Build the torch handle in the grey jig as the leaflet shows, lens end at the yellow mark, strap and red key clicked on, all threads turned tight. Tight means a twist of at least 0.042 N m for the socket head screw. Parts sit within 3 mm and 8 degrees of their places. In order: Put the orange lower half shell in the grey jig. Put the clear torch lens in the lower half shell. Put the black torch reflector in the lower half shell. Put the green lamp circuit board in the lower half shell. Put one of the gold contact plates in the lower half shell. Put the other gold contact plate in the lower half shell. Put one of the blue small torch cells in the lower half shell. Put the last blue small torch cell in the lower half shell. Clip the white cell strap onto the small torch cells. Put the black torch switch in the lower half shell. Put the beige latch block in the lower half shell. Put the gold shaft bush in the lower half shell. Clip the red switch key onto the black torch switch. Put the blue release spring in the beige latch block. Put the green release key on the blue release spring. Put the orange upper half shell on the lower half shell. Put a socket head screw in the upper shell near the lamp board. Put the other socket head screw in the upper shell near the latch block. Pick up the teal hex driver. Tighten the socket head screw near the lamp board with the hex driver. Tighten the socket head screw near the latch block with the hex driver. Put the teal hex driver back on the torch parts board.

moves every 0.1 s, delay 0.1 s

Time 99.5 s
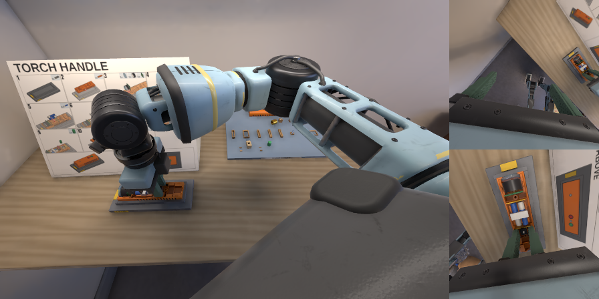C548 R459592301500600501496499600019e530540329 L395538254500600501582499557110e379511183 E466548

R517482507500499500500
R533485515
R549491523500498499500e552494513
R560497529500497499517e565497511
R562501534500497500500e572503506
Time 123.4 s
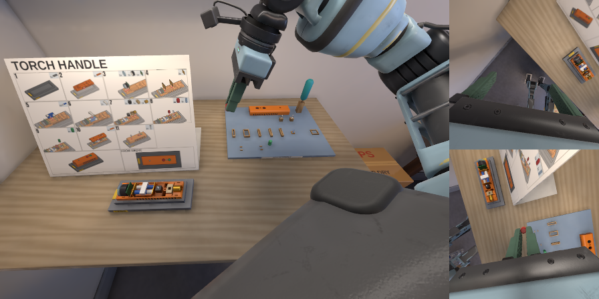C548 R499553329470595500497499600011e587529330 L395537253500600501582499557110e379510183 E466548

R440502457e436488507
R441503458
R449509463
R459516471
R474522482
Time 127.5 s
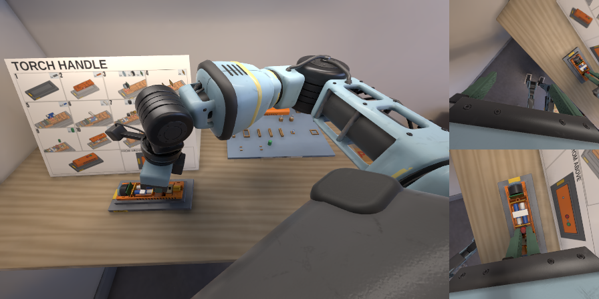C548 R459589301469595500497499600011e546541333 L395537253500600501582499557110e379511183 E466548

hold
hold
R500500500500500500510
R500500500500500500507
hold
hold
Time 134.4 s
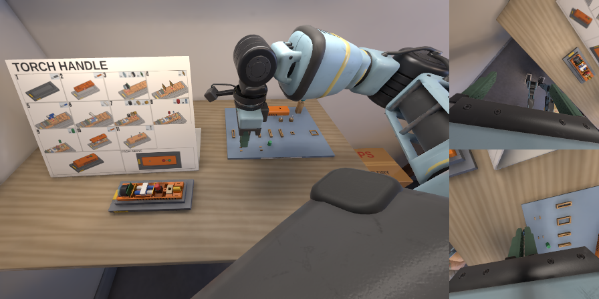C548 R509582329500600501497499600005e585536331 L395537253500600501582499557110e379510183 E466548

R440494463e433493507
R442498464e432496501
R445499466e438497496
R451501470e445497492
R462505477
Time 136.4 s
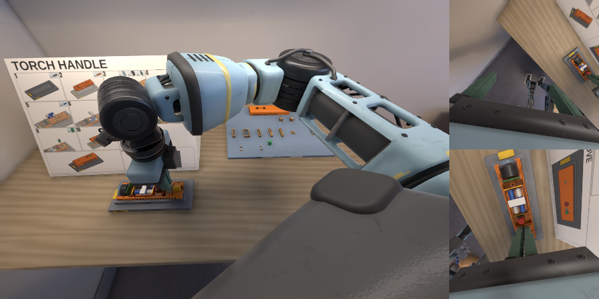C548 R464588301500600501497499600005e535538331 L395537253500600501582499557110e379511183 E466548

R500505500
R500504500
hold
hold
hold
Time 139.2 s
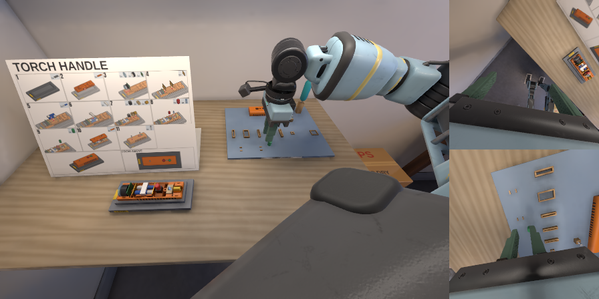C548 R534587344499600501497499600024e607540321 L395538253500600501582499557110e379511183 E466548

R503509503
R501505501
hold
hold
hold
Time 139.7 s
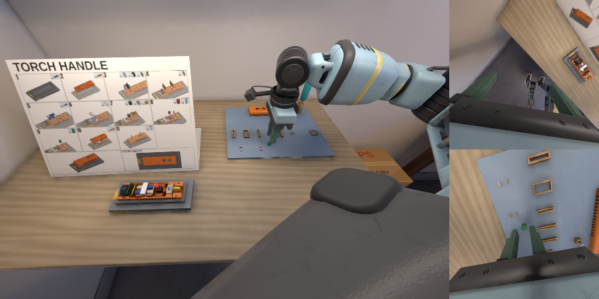C548 R537591346500600501497499600024e609541319 L395538253500600501582499557110e379511183 E466548

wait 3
R500507500
R499513500
R500513500
R500510500
hold
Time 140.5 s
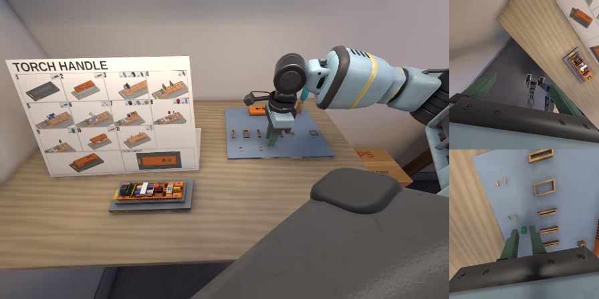C548 R537596346500600501497499600024e609542320 L395538253500600501582499557110e379511183 E466548

R500501500
R500500500500500500476
hold
hold
hold
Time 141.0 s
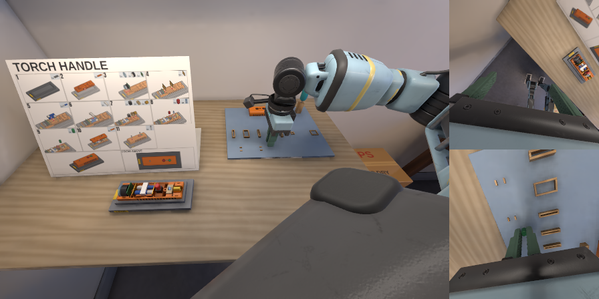C548 R536597346500600501497499600011e609542320 L395538253500600501582499557110e379511183 E466548

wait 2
R500492500
R497483498
R484479490
R469480481e478493515
R454483472e465491521
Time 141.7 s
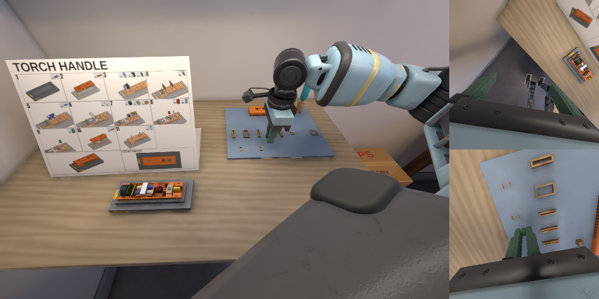C548 R533591344500600501497499600011e607541321 L395538253500600501582499557110e379511183 E466548

R445486466
R440489462
R439492462
R439491463e436493515
R440491463e432489508
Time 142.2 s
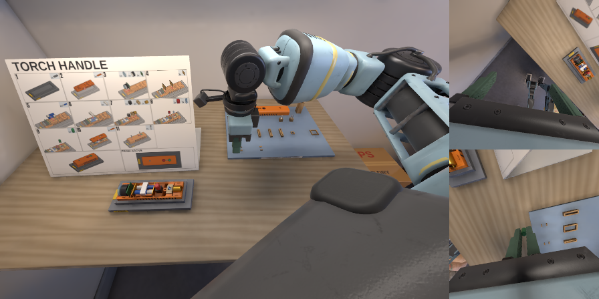C548 R504583325500600501497499600011e579538333 L395537253500600501582499557110e379511183 E466548

R441492463e432492502
R445494465e436494496
R452499469e446496493
R460503476
R474510484
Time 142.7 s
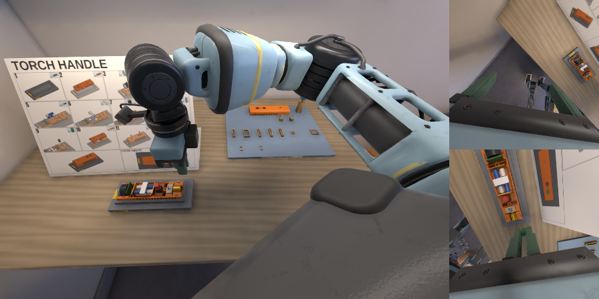C548 R473579306500600501497499600011e544533333 L395537253500600501582499557110e379511183 E466548

R486516491
R494515497
R499511500
hold
hold
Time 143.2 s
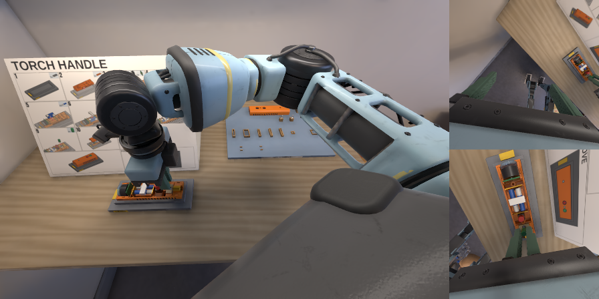C548 R465586301500600501497499600011e535536331 L395537253500600501582499557110e379511183 E466548

R500500500
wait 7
R501502500
R501503500
R500504500
R500504500
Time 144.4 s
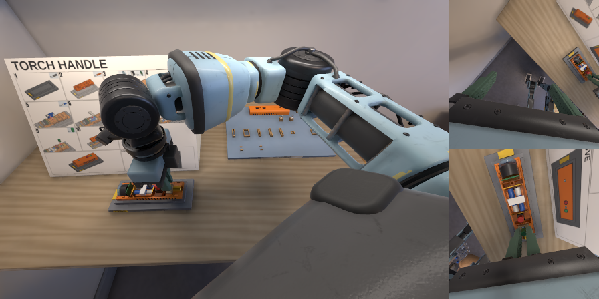C548 R465587301500600501497499600011e536537331 L395537253500600501582499557110e379511183 E466548

R500504500
hold
hold
hold
hold
R500500500500500500510
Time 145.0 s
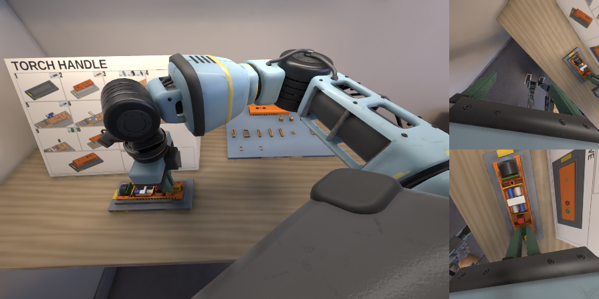C548 R465588301500600501497499600011e536538331 L395537253500600501582499557110e379511183 E466548

R500500500500500500506
hold
hold
hold
hold
R500492500
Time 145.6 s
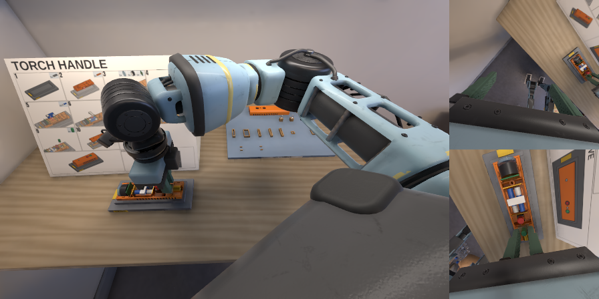C548 R465588301500600501497499600017e536538331 L395537253500600501582499557110e379511183 E466548

R503484502
R514483510
R528485520
R543491530e549495509
R553496537500500500540e561498507
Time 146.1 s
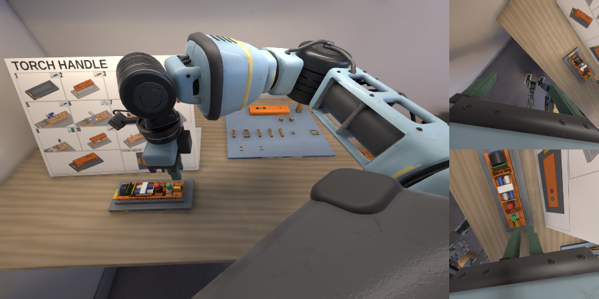C548 R474581307500600501497499600017e543535333 L395537253500600501582499557110e379511183 E466548

R557500541500500500540e565501502
R557502543500500499538
R554502545
R551502548
R549502552
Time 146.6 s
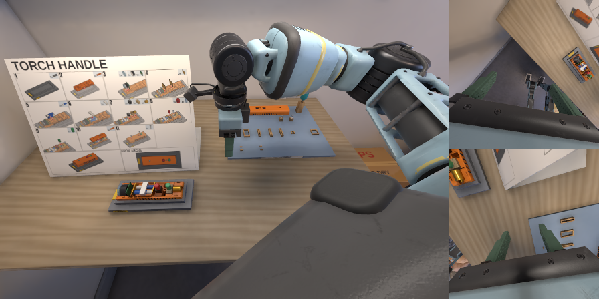C548 R504581331500600501497499600060e578536333 L395537253500600501582499557110e379511183 E466548

R546503555500500500500e537500487
R541503557
R539502561
R535502562
R532503561
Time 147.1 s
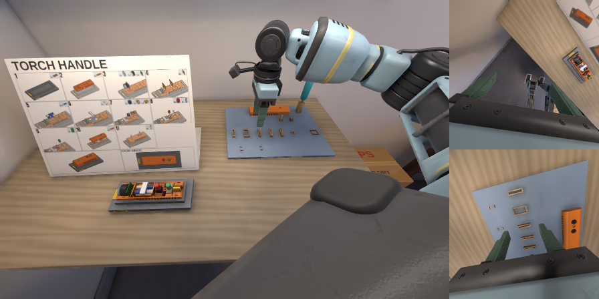C548 R529582363499600500497500600060e596538327 L395537253500600501582499557110e379511183 E466548

R527505556e491498504
R522507548
R517510537
R510512525
R504512514
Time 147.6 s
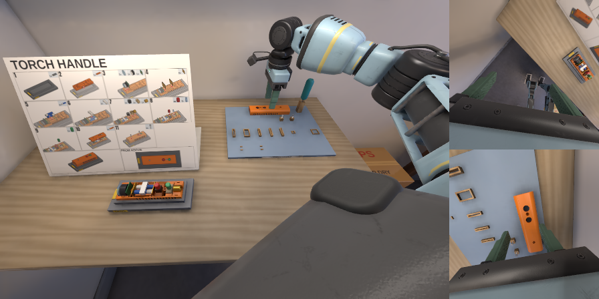C548 R542586388499600499497500600060e592538329 L395536253500600501582499557110e379510183 E466548

R501510505
R500505501
hold
R499500500
hold
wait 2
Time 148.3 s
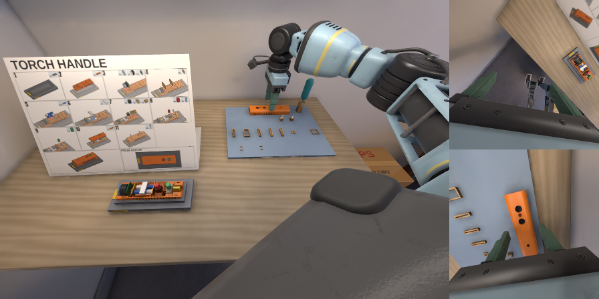C548 R543589390500600500497500600060e590539330 L395536253500600501582499557110e379510183 E466548

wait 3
R500510500
R500519500
R500518500
R500512500
R500507500
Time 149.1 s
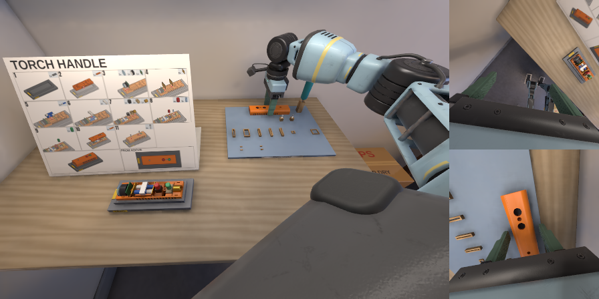C548 R543596390500600500497500600060e590541329 L395536253500600501582499557110e379510183 E466548

hold
hold
R500500500500500500474
hold
hold
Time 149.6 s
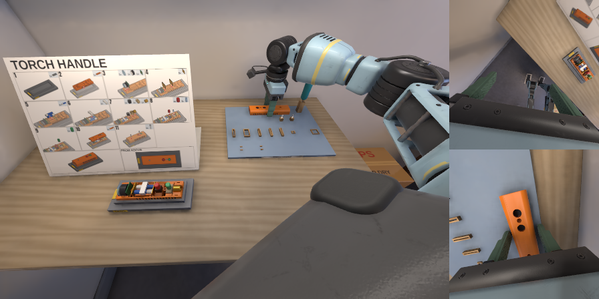C548 R543597390500600500497500600048e590542329 L395536253500600501582499557110e379510183 E466548

hold
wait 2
R500491499
R500483496500498500500
R499480485500492500500
R497482472500485499500
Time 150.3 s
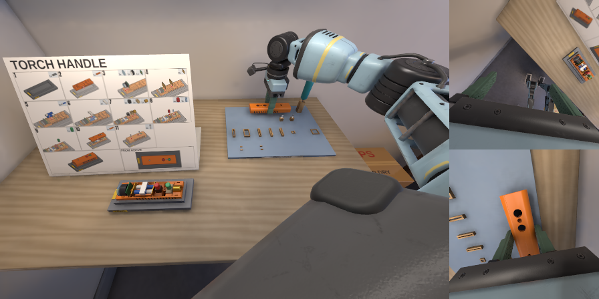C548 R543593390500600501496499600043e591541329 L395536253500600501582499557110e379510183 E466548

R496487458500477500500e526493488
R496491448499471500500e529494485
R495494444499469500500
R494495443499468500500
R492496444499468500500
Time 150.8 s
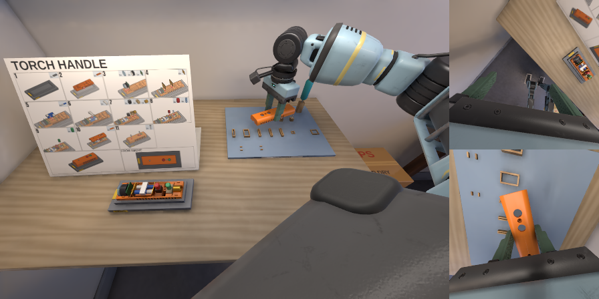C548 R541587367500600501453499588043e604539323 L395537253500600501582499557110e379510183 E466548

R490496445499467500500
R487496446499466500500
R484496448499466500500
R480496452499466500500e491495506
R477496453499464499500
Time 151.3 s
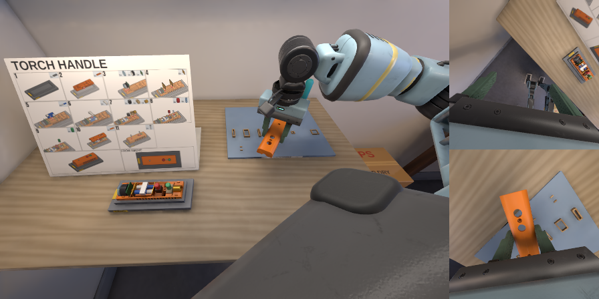C548 R534585337500600501410499543043e609539320 L395537253500600501582499557110e379510183 E466548

R473496456499464500500
R469496460499465500500
R464496465499465500500
R459496470499464500500e450497521
R455496476500465500500e445494518
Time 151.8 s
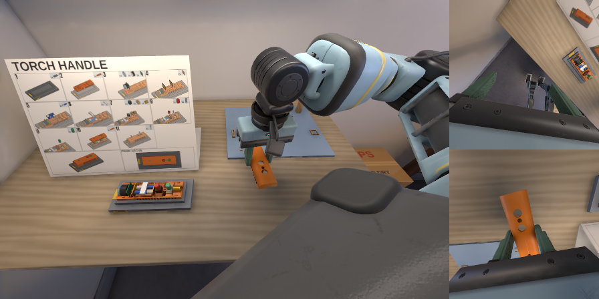C548 R518583314500600501403501476043e593538328 L395537253500600501582499557110e379511183 E466548

R452495481500466500500e442495514
R448495487500467501500e442497509
R445496491499469501500e442498504
R444497494500469501500
R443497495500469501500
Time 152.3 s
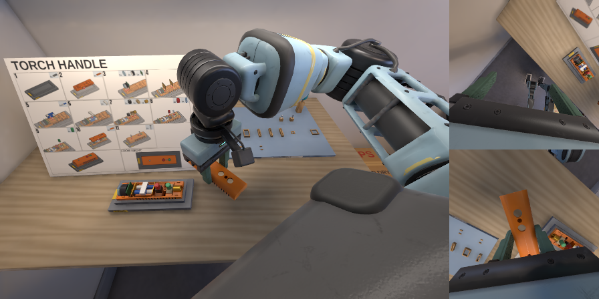C548 R491580304501600500437501422043e560535335 L395537253500600501582499557110e379510183 E466548

R444497495500470501500
R447498495500471501500
R453502496500474501500
R462506498501479501500e467500488
R475512499501487501500e480502492
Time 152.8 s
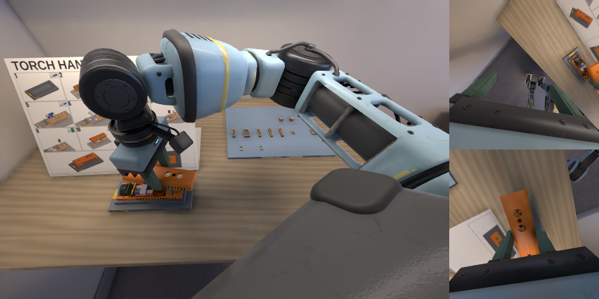C548 R462579301501600500489500401043e532536329 L395537253500600501582499557110e379510183 E466548

R486516500500493501500
R494516501
R499512501
hold
hold
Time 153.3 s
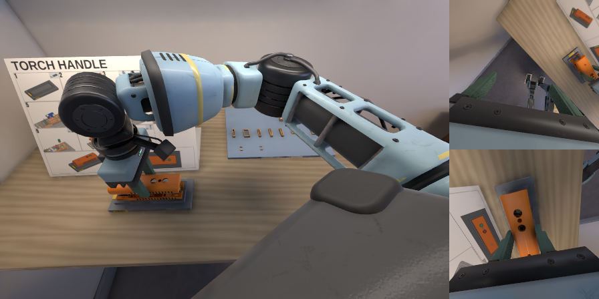C548 R454587300500600501503501400043e526539327 L395537253500600501582499557110e379511183 E466548

R500500500
hold
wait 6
R500502500
R500504500
R500504500
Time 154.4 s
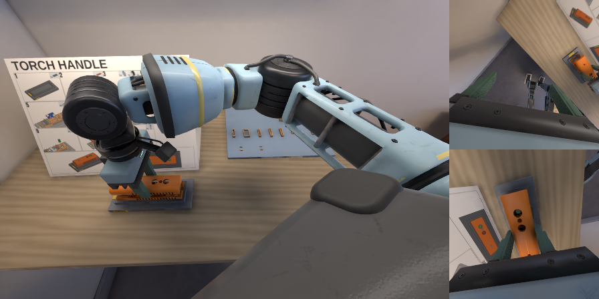C548 R454588301500600501503501400043e526539327 L395537253500600501582499557110e379511183 E466548

R500504500
R500505500
R500505500
R500504500
R500504500
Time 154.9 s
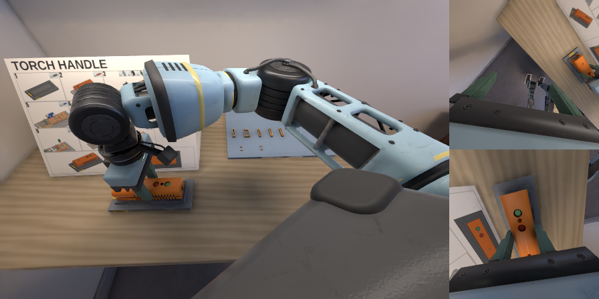C548 R454590301500600501503501400043e526540327 L395537253500600501582499557110e379511183 E466548

R500503500
R500500500
hold
hold
hold
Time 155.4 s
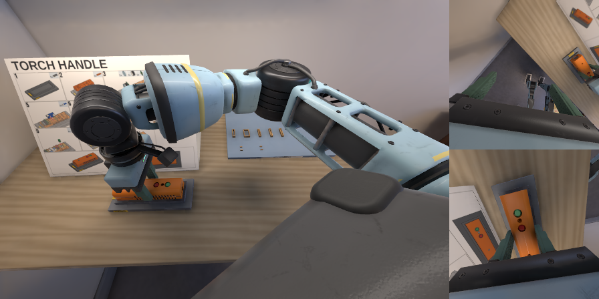C548 R454591301500600501503501400043e526541327 L395537253500600501582499557110e379511183 E466548

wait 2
R500501499
R500501499500499500500
R500502501
R500502503
hold
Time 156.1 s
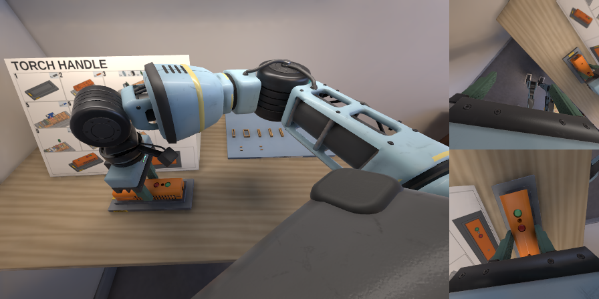C548 R454591301500600501504501400043e526541327 L395537253500600501582499557110e379511183 E466548

R500500500
R500501499
hold
hold
R500500500
R500500500500500500510
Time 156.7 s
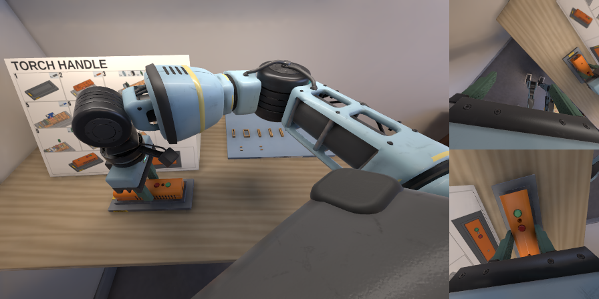C548 R454591301500600501504501400043e526541327 L395537253500600501582499557110e379511183 E466548

R500500500500500500509
hold
hold
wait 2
R500491500
R501481500500501500500
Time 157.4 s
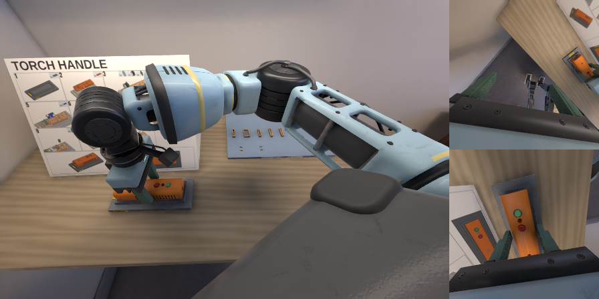C548 R454591301500600501504501400052e526541327 L395537253500600501582499557110e379511183 E466548

R508476502500503500500
R520478505500507500500
R536486511500513500500
R551495515500518500467e549497515
R559499517500520500500e560498514
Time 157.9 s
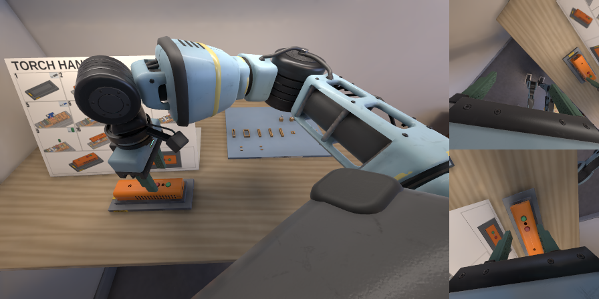C548 R463581303500600501492501400052e534537330 L395537253500600501582499557110e379511183 E466548

R562500517500521499500e565500510
R564500517499522499500e567502504
R563500518500522499500e568501498
R561501521500522499500
R559501526500523500500
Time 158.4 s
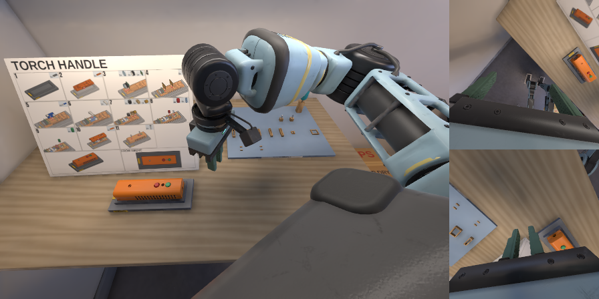C548 R497581313500600501454501411019e570537334 L395537253500600501582499557110e379511183 E466548

R554501532499523500500
R550500539499523499500
R544500546500523499500
R539500552501523499500
R535500554500522500500e520497488
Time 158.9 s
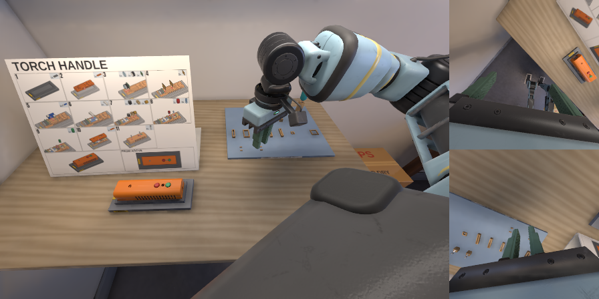C548 R524581330500600500423500437019e601539324 L395537253500600501582499557110e379511183 E466548

R534500556500522500500
R533500556501521500500
R531501555501520499500
R528502550501519499500
R523504542501516500500
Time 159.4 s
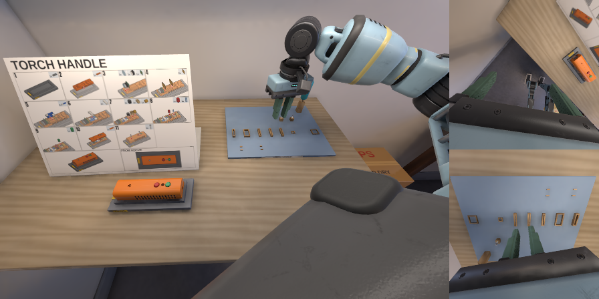C548 R545581362500600500402500478019e608538320 L395536253500600501582499557110e379510183 E466548

R516511529501511500500
R509518517501506499500
R503517508501503499500
R500511503
R499505500
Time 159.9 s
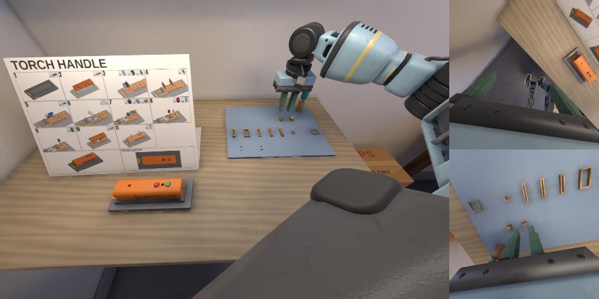C548 R553587376500600500400500497019e606540321 L395536253500600501582499557110e379510183 E466548

hold
hold
hold
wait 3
R500505501e500497500
R500510501
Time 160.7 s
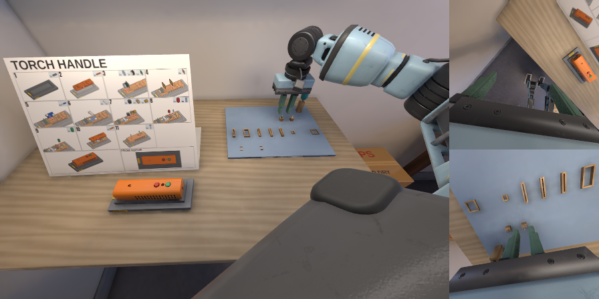C548 R553589376500600501400500497019e606540321 L395536253500600501582499557110e379510183 E466548

R500510500
R500508500
hold
R500501500
R500500500500500501481
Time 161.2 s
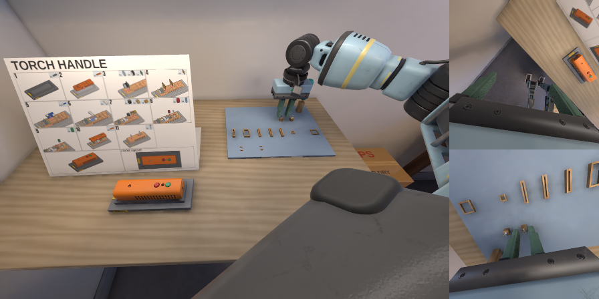C548 R553593377500600501400501497019e606540321 L395537253500600501582499557110e379510183 E466548

hold
R500500500
hold
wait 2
R500490500
R499480499
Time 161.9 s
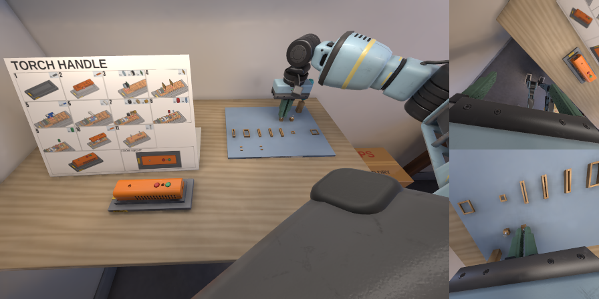C548 R553593377500600501400500497005e607541321 L395537253500600501582499557110e379510183 E466548

R494476495500502500500
R487477489499506499500
R473481477499512499500
R459487465500518500500
R452491458500521500500e485496509
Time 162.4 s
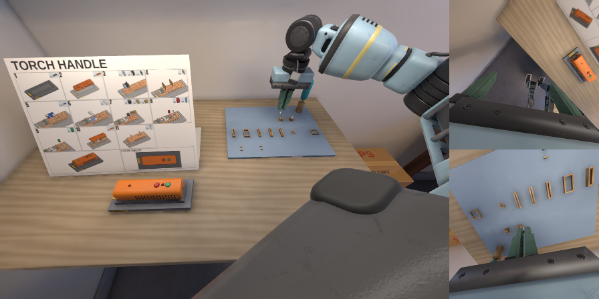C548 R547581371500600500400500507005e605538322 L395537253500600501582499557110e379510183 E466548

R450494456499522500500e480495511
R448495456499523500500e472497514
R448496458500523500500e467498515
R446496458500523500500e462496515
R446495459499523501500e456495514
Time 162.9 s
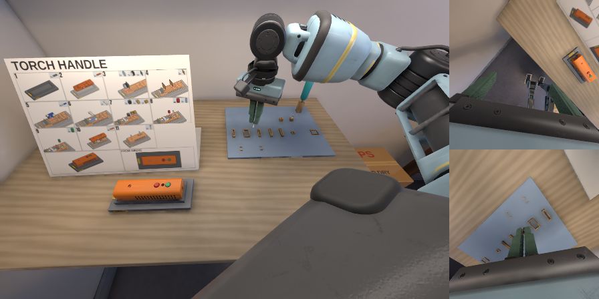C548 R519578348501600501412500547005e592537329 L395537253500600501582499557110e379510183 E466548

R445495460499523501500e452494512
R445496461500523500500
R444496463500523500500
R443496464500523501500
R443495467500523501500e441492496
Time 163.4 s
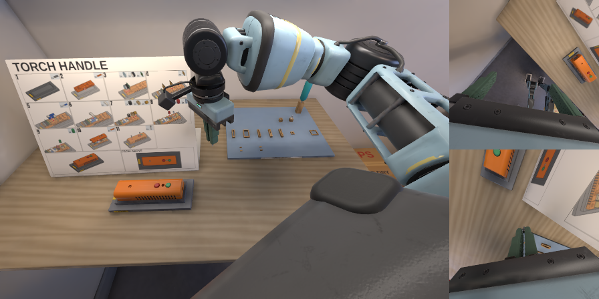C548 R488576326501600501440500580005e563535335 L395537253500600501582499557110e379511183 E466548

R443495468500522500500e438489490
R442496469500522500500e439493485
R443497470500522501500e443495481
R450501473500519501500e450495479
R460505479501516501500
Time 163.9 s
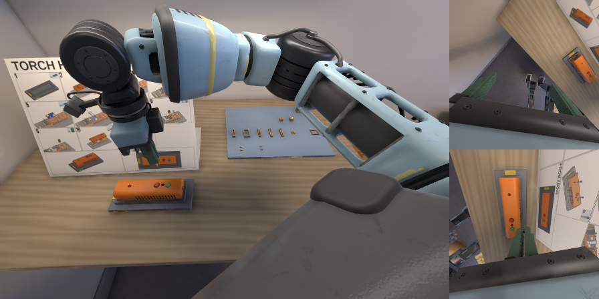C548 R456573307501600501479500598005e529530328 L395537253500600501582499557110e379510183 E466548

R472512486501511501500
R484518492500506501500
R494516497
R499511500
R500506500
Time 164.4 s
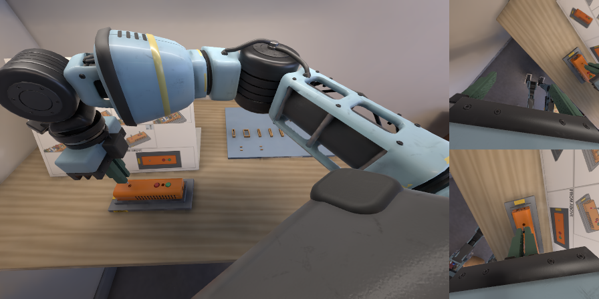C548 R443579300500600501497499600005e516532321 L395537253500600501582499557110e379511183 E466548

R500502500
hold
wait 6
R500502500
R500504500
R500505500
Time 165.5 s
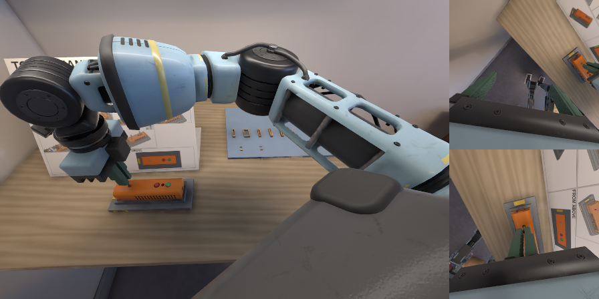C548 R443581300500600501496499600005e516533321 L395537253500600501582499557110e379511183 E466548

R500505500
R500505500
R500505500
R500505499
R500505499
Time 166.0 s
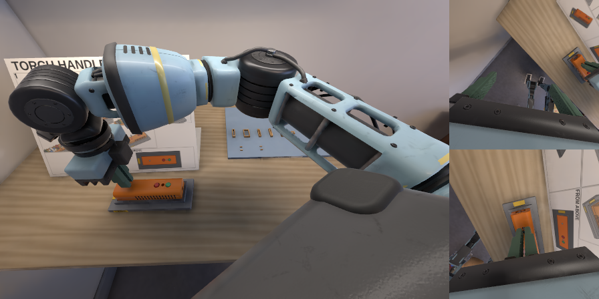C548 R443584300500600501496499600005e516535321 L395537253500600501582499557110e379511183 E466548

R500505500
R500505500
R500503500
hold
hold
